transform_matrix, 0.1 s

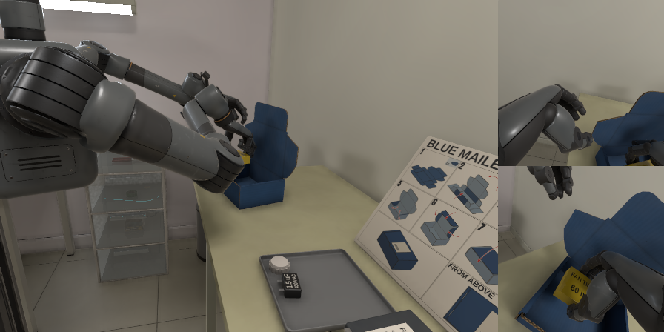R 578 133 105, 0 0 -100, 100 -4 0, 50, tips 17 12 123, 26 78 125, 6 79 124, -14 43 56. L 660 279 201, 6 -74 -67, -100 -8 0, 35, tips 17 -21 123, 26 -72 125, 6 -72 125, -13 -40 67. Base. Camera 74 -711 407, 52 79 -32, 84 -53 4
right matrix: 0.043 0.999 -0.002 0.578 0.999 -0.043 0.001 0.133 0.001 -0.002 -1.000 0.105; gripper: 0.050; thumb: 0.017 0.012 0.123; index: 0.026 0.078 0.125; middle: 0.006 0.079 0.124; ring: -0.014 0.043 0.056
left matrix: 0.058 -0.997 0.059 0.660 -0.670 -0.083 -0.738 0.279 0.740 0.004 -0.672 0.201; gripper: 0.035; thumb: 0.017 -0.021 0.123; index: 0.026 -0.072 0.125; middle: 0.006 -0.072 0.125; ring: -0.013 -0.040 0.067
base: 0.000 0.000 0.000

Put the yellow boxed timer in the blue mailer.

right matrix: 0.041 0.999 -0.002 0.578 0.999 -0.041 0.001 0.134 0.001 -0.002 -1.000 0.096; gripper: 0.036; thumb: 0.018 0.023 0.122; index: 0.025 0.072 0.124; middle: 0.006 0.073 0.123; ring: -0.013 0.043 0.056
left matrix: 0.058 -0.997 0.059 0.659 -0.669 -0.083 -0.739 0.280 0.741 0.004 -0.672 0.201; index: 0.025 -0.072 0.125
